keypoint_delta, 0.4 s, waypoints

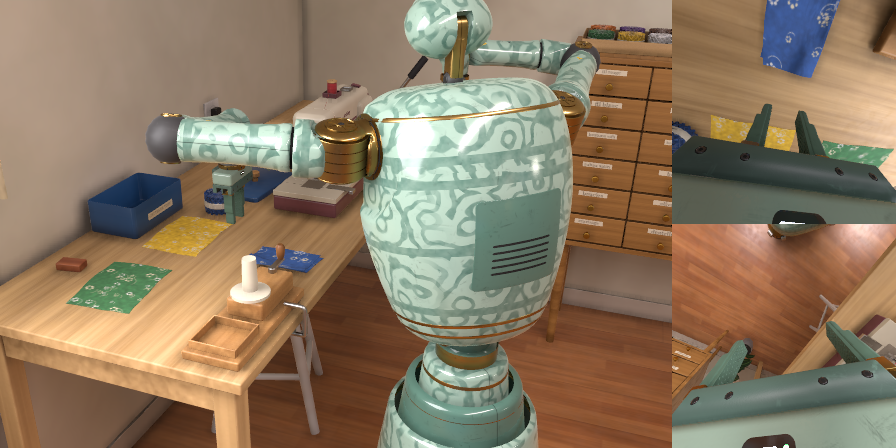R 289 576 1817, 0 100 0, -92 0 -40, 110. L -233 703 1603, 0 100 0, -33 0 -94, 34. Base. Camera 804, 0 41 91, 100 0 0

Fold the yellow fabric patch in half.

R500500500 L379498599497499494500500503 B500500500
